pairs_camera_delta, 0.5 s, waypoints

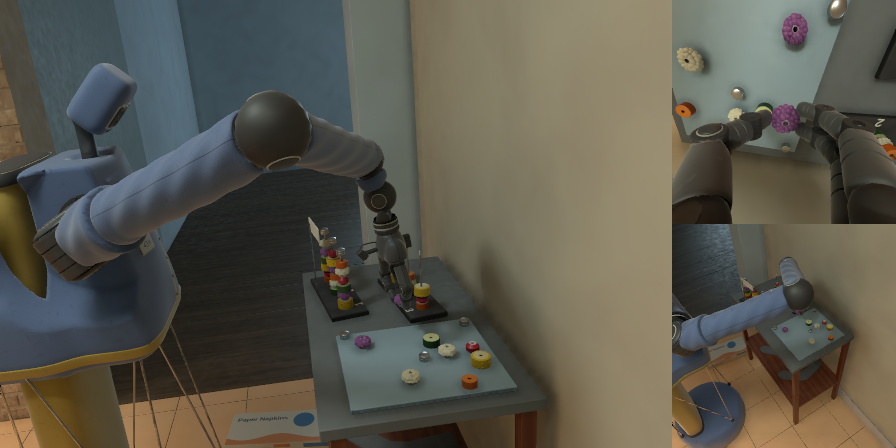R 162 179 1364, 23 92 32, -23 -26 94, 30, tips 0 -27 176, 15 25 178, -15 26 177. Base. Camera 736, -9 -95 -31

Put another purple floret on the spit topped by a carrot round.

position x=+22 y=-136 z=+136 rotation rx=+0.1 ry=-0.1 rz=+0.0 grip=-15 thumb thumb_x=+0 thumb_y=+8 thumb_z=-3 index index_x=+0 index_y=-7 index_z=-2 middle middle_x=+0 middle_y=-7 middle_z=-2 | base forward=+0 left=+0 turn_left=+0.0
